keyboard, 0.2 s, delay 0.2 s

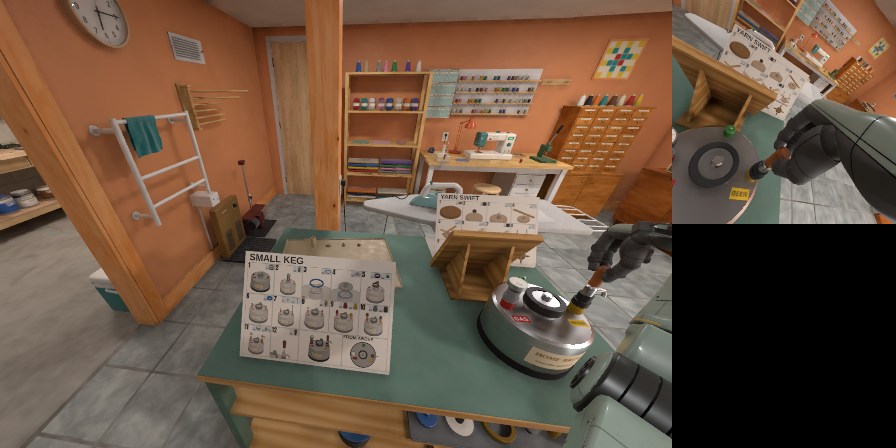R 648 373 425, 1 100 5, 38 -5 92, 15, tips 19 37 149, 31 71 150, 8 72 150, -13 51 67. Base. Head 78 30. Camera 660, 0 50 87, 100 0 0

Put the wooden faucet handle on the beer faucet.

> x15 thumb -1 -4 1 index 0 2 1 middle 0 2 1
